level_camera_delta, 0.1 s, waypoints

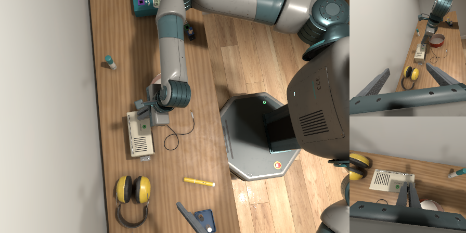R -121 881 169, -48 88 -6, -13 -1 99, 6. L -42 672 -154, -52 67 53, 83 26 49, 128. Camera 1806, 0 98 18, 100 0 0

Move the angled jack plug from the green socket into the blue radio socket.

R500502500500499500494 L500500500500500500500
